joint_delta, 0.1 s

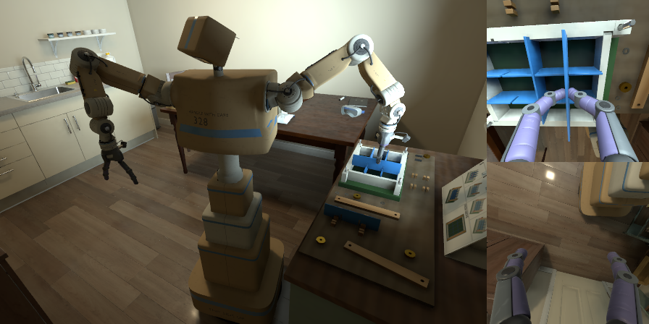R joints -38 136 19 129 -46 10 67, 295 -366 148, 0 0 -100, 0 100 0, 126, tips 0 -74 146, 0 74 147. L joints 41 136 -112 99 -29 25 -135, -112 657 127, -5 -1 -100, 97 -25 -5, 0, tips 0 6 145, 0 -9 146. Torso joints 519. Base. Camera 995 422 713, -82 -29 -49, -30 95 -6

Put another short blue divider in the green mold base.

L504497495499502496500500t500486493i500521489
